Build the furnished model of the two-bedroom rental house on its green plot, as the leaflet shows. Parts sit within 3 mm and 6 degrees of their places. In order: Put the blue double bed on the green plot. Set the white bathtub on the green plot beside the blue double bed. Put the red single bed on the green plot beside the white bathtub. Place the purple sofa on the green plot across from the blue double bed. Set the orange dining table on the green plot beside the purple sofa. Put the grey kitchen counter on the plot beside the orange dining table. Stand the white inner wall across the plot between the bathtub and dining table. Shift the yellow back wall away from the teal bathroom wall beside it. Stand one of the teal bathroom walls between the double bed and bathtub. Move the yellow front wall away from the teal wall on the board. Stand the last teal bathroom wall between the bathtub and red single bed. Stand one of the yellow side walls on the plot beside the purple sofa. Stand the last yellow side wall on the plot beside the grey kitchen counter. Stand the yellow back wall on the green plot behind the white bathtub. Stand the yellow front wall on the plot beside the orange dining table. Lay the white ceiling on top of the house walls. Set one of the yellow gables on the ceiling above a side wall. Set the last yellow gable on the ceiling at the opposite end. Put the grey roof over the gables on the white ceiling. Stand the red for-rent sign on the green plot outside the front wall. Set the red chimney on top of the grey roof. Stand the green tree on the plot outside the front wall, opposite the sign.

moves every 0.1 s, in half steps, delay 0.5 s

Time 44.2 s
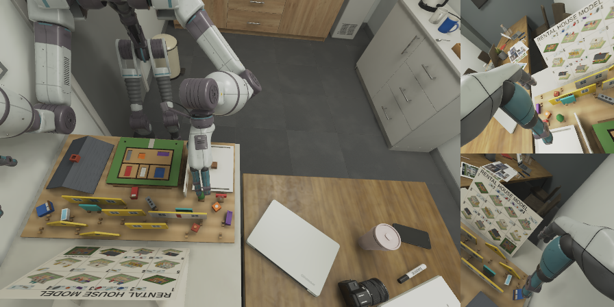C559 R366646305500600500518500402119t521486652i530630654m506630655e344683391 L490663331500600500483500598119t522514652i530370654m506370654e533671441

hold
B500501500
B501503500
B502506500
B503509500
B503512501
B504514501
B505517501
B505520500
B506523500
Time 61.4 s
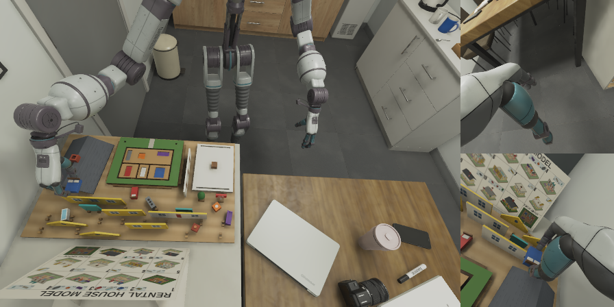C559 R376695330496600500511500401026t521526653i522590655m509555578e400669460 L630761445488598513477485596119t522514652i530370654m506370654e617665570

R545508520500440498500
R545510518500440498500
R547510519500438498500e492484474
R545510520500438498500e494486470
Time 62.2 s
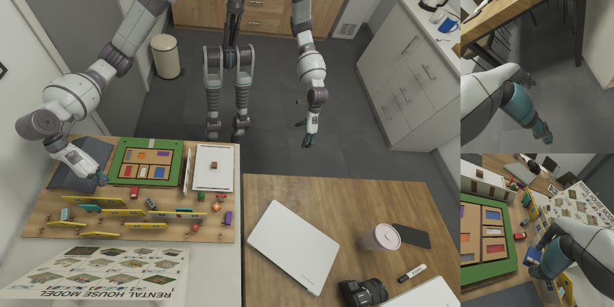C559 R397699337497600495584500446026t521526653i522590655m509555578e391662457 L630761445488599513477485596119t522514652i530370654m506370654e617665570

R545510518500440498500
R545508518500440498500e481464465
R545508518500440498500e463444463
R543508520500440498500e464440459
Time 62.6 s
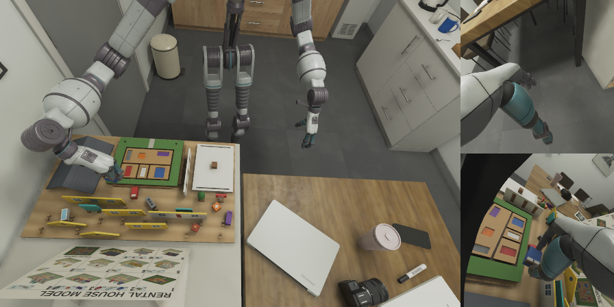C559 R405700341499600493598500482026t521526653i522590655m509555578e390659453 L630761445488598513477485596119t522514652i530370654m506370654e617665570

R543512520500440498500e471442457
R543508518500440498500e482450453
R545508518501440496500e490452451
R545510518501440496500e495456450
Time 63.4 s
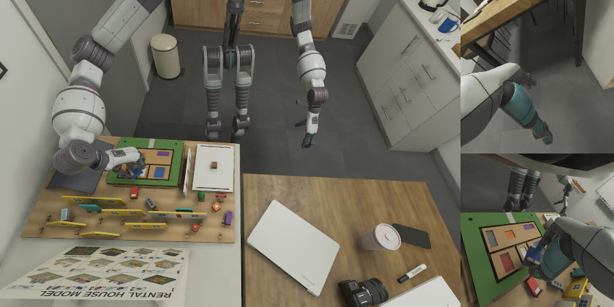C559 R425704349505600493576500565026t521526653i522590655m509555578e382643438 L629761445488599513477485596119t522514652i530370654m506370654e616665570

R538520515500452498500e519486461
R527522508500466498500e517492471
R515522505502480498500e512496482
R505516503
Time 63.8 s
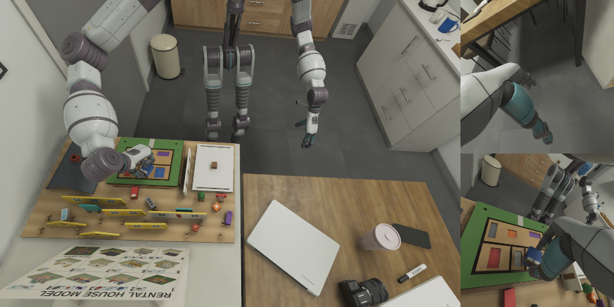C559 R436706353509599496540500592026t521526653i522590655m509555578e382634427 L630761445488598513477485596119t522514652i530370654m506370654e616665570

R500504500500498500500
hold
hold
R505498495498500500500
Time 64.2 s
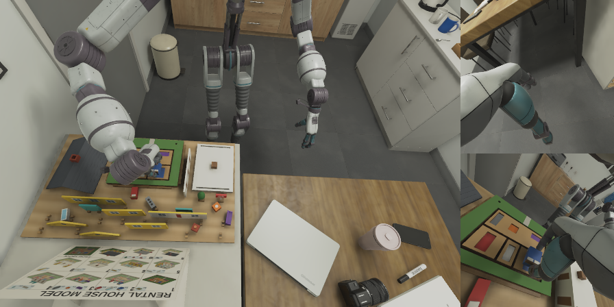C559 R444711356511599500505499600026t521526653i522590655m509555578e386629418 L630761445488598513477485596119t522514652i530370654m506370654e616665570

R508498492498500498500
R506498493
R503500497
hold
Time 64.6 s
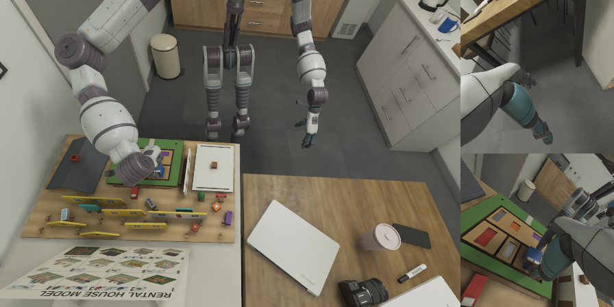C559 R444712356512599501503499600026t521526653i522590655m509555578e386630418 L630761445488599513477485596119t522514652i530370654m506370654e617665570

R500500500
hold
hold
R502504500
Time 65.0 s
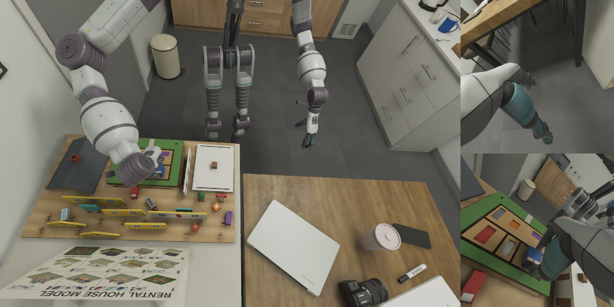C559 R445712355513599500503499600026t521526653i522590655m509555578e387630417 L630761445488598513477485596119t522514652i530370654m506370654e617665570

R504506499
R504508501
R502506500
R500506502
R500506502
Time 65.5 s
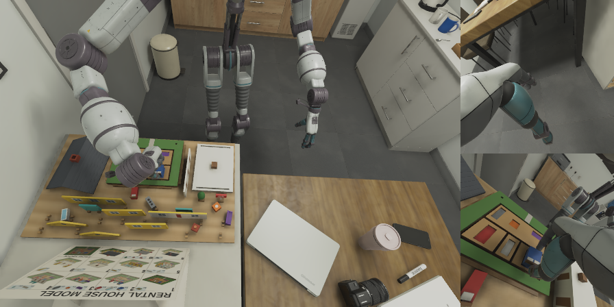C559 R446712355513599500503500600026t521526653i522590655m509555578e387630417 L630761445488598513477485596119t522514652i530370654m506370654e617665570

R498506500
R496504499
R500504498499500512500
R506506499499500522500e517496477
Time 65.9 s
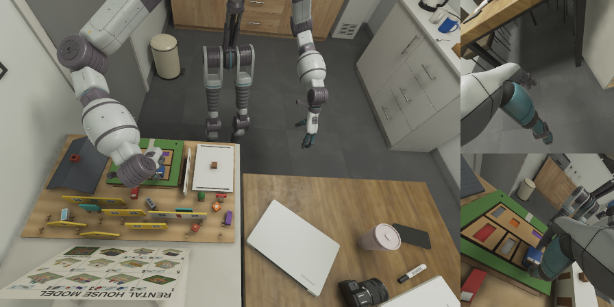C559 R446713355513599500503499600026t521526653i522590655m509555578e387631417 L630761445488598513477485596119t522514652i530370654m506370654e617665570

R508504500500500518500
R502500498
hold
hold
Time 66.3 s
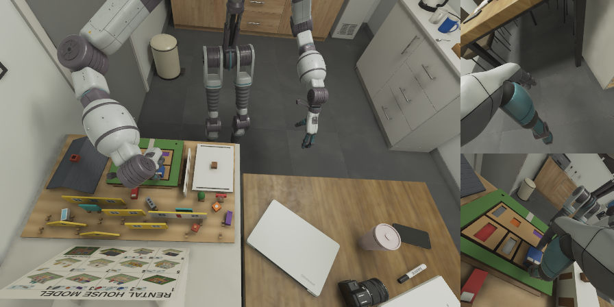C559 R445714355512599500503500600026t521526653i522590655m509555578e387631417 L630761445488598513477485596119t522514652i530370654m506370654e617665570

hold
hold
R500502500t501504499i500495499
Rt499500500i500499500
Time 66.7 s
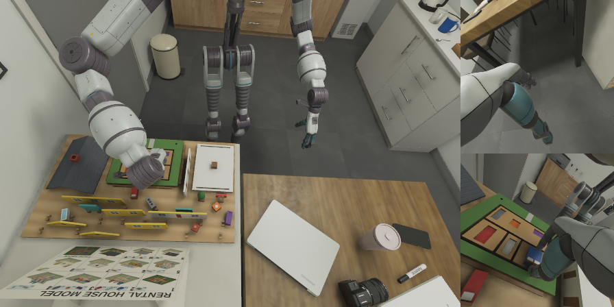C559 R446715355501600500503500600026t521526653i522590655m509555578e390631414 L630761445488598513477485596119t522514652i530370654m506370654e617665570

Rt500499500i500501500
hold
Rt500499500i500501500
Ri500501500
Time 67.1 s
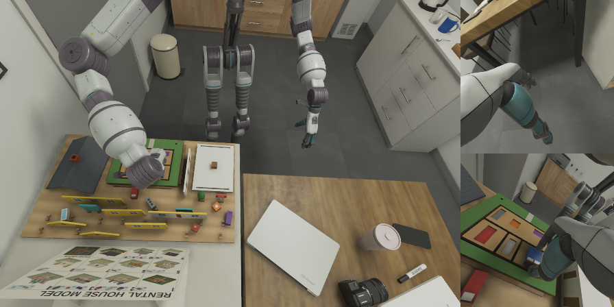C559 R446715355502600500503500600026t521526653i522590655m509555578e390631414 L630761445488598513477485596119t522514652i530370654m506370654e616665570

Rt501495500i500505500m500500501
R500498500m500499507
R500494500t500496500
R500490500m500500507
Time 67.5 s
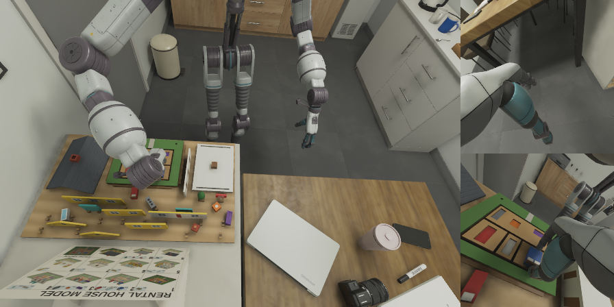C559 R446715355502600500503500600028t521524653i522591655m509555578e390631414 L630761445488598513477485596119t522514652i530370654m506370654e616665570

R500478500m500500507e490478492
R498462500500502500500m500500506e484462488
R498438491500508500500m500500504e481460492
R498426483500518500500t500502500i500498500m500500502e485468495
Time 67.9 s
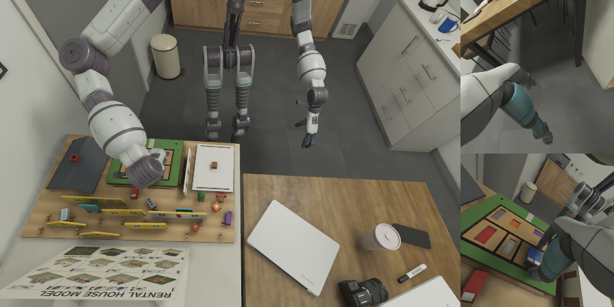C559 R446715355502600500503500600034t522520653i522596655m509554583e390631414 L630761445488598513477485596119t522514652i530370654m506370654e617665570

R494448472500534502500t500506500i500495500e490482498
R491472459497548503500t500509500i500492500m500500501e496492499
R486490452495556505500t500511500i501490500e495496503
R487496450490558506500t500501500i500497500e490494506
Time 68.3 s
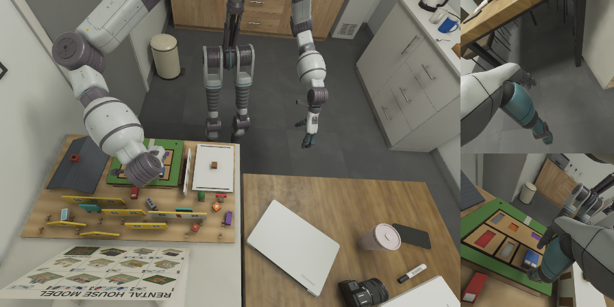C559 R446709355501600500504500600036t521519653i522596655m509554591e388626413 L630761445488599513477485596119t522514652i530370654m506370654e617665570

R486498454488560508500t501505499i501494499m500500498
R487496458484560509500t500501500i500497500m500501500
R486496460480558508500t500504500i500497500m500500501
R486496460478556507500t500501500i500499500m500500501
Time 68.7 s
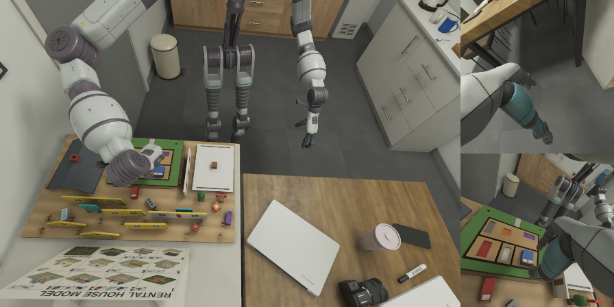C559 R445699348499600498531502595025t521526653i522590655m509554593e385622413 L630761445488598513477485596119t522514652i530370654m506370654e617665570

R484496462476556505500t500506499i501494499m500500498
R484498464474556505500t499500500i500499500m499500500
R482498463471554502500t500503500i500498500m500500499
R481498465469554501500t500499501i500502501m500500501
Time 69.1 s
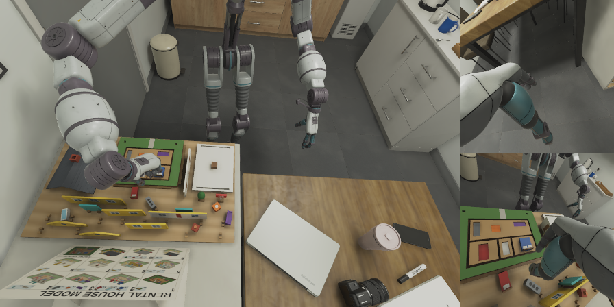C559 R441698336489599491572514568018t522531653i523584655m509555592e382620416 L630761445488599513477485596119t522514652i530370654m506370654e617665570

R479496467469554499500t500499500m500500501
R480496471470548497500e467474538
R488498481480530498500
hold
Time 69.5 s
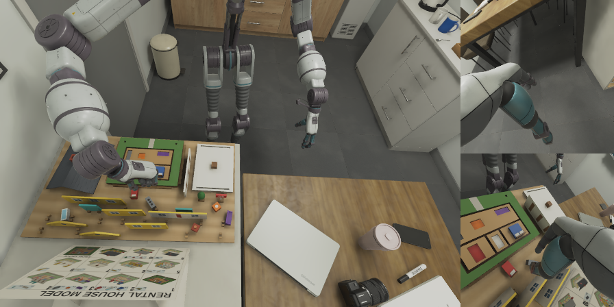C559 R437697328479596481592526530014t521534653i523581654m508554592e375617423 L630761445488598513477485596119t522514652i530370654m506370654e617665570

hold
hold
R489500487486522497500
R477500476475544492500
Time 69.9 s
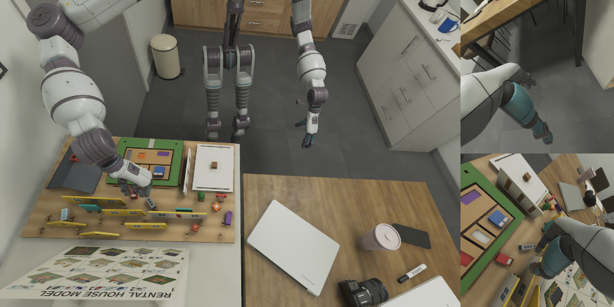C559 R432695321472592472596527493015t521533653i523583655m508554593e370613429 L630761445488599512477485596119t522514652i530370654m506370654e617665570

R471498473470552487500
R472496471471552485500
R470498471471552481500
R467500472474550478500
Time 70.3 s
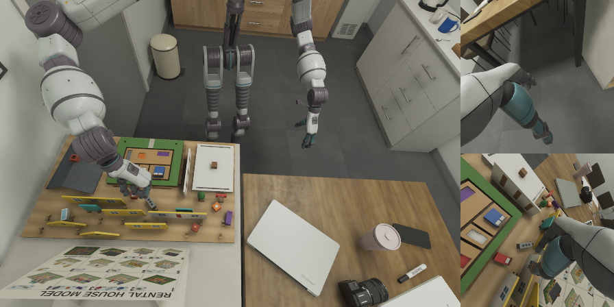C559 R432696320471591470595526486015t521533653i523583655m508554593e369612431 L630761445488598513477485596119t522514652i530370654m506370654e617665570

R465498474477550476500
R462498475479552475500
R460500477482552471500
R460500479484550470500
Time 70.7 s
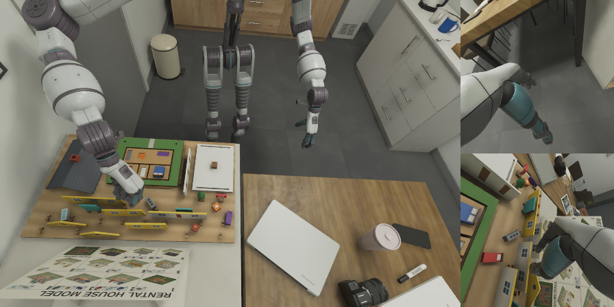C559 R426695314467588465586513451015t521533653i523583655m508554593e365611436 L629761445488599513477485596119t522514652i530370654m506370654e617665570

R457498482487550468500
R456500484491552467500e523572536
R452500485495552466500e528574531
R452500487497552467500e532568523
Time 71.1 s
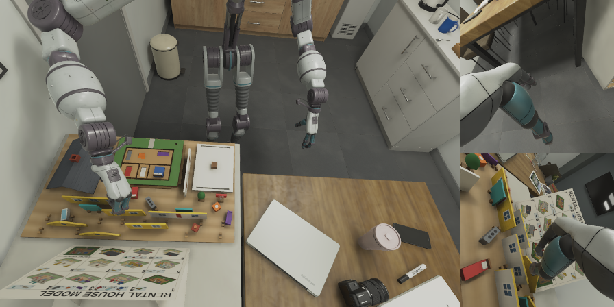C559 R418695308472589464558487420015t521533653i523583655m508554593e364618444 L630761445488598513477485596119t522514652i530370654m506370654e617665570

R451498489499552469500e531560517
R451500491501552469500e533554509
R448506496505554470500
R446502496504554472500
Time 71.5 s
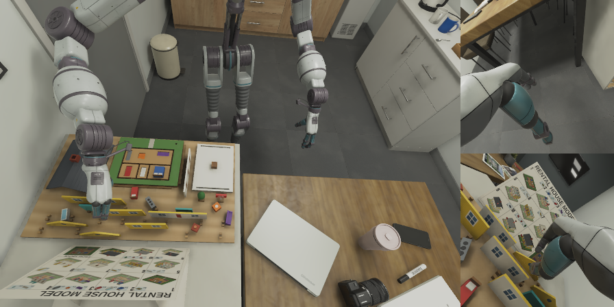C559 R410695305481593467526473407015t521533653i523583655m508554593e367627449 L630761445488598513477485596119t522514652i530370654m506370654e617665570

R445504500508556473500
R442506503508556475500
R441504505507556477500
R439508509509558479500e530524478
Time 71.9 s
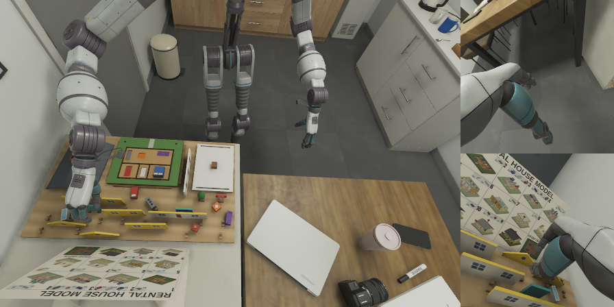C559 R398695304494596474478473406015t521533653i523583655m508554593e374641453 L630761445488599513477485596119t522514652i530370654m506370654e617665570

R434506512510560484500
R431506515509560488500
R430512519506560491500
R431520524504558493500
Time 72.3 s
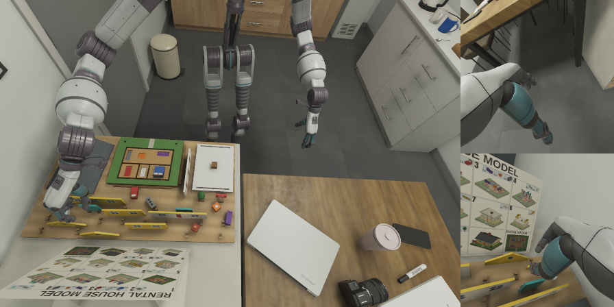C559 R386696305505598479439487422015t521533653i523583655m508554593e382649451 L630761445488598513477485596119t522514652i530370654m506370654e617665570

R444544520503548497500
R457566517502534500500
R479572510502518502500e522516493
R493556503e513510497
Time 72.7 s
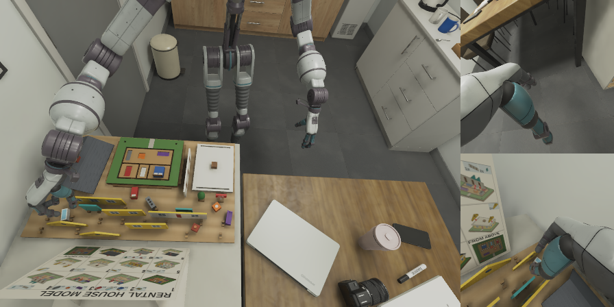C559 R374697307509598482413498450015t521533653i523583655m508554593e386652447 L630761445488599513477485596119t522514652i530370654m506370654e617665570

R500530500500502502500
hold
hold
hold
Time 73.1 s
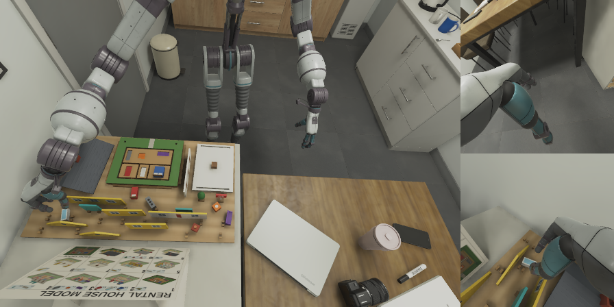C559 R363708311506598481402502478015t521533653i523583655m508554593e392657444 L630761445488598513477485596119t522514652i530370654m506370654e617665570

R498510500
R498520500
R500522500
R500520500t500502500i500497500
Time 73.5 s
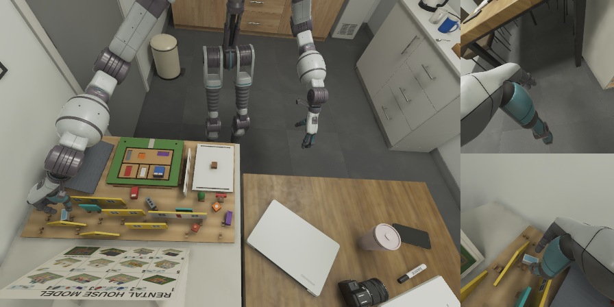C559 R363713311505598480402501480015t521533653i523583655m508554593e394658443 L630761445488599513477485596119t522514652i530370654m506370654e617665570

R500516500t500505500i500494500
R500514500i500493500
Rt500504500i501493500
Rt500504500i501493500
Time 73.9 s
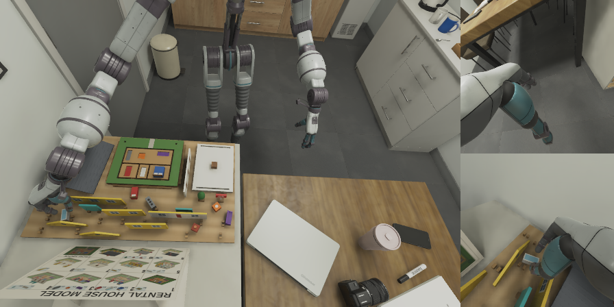C559 R363716311505598481402501480015t521533653i523583655m508554593e395659443 L630761445488598513477485596119t522514652i530370654m506370654e617665570

Rt500499500i500498499
Rt500503499i500495498m500500499
Rt501507498i501493497m500500496
Rt501510497i501491497
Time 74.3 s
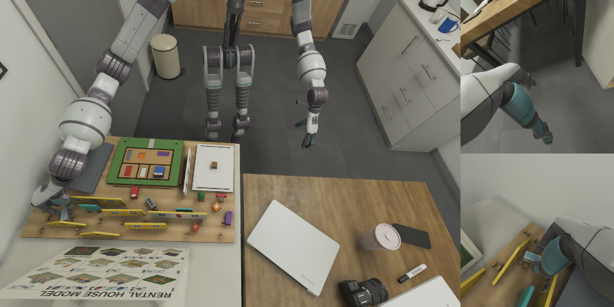C559 R363719311505598481402501480007t521537653i524576655m508554593e396659443 L630761445488598513477485596119t522514652i530370654m506370654e617665570

R500498500m500500496
R500480500i501492498m500500496
R502458500t501509498m500500496
R505426503m500500496
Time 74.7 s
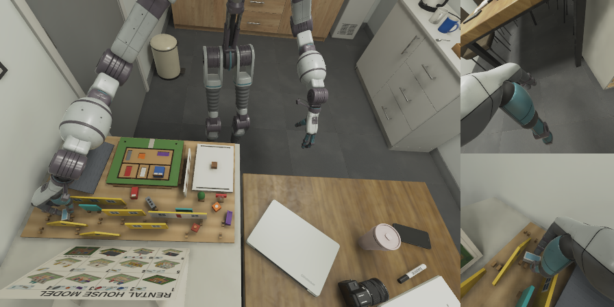C559 R363719311505598481402501480006t521537653i524573655m508554591e396659443 L630761445488598513477485596119t522514652i530370654m506370654e617665570

R516406512502502500500e474480506
R539408529505504505500m500500496e477484511
R566430545512506511500e491496512
R589458561522508519500m500500496e506506499
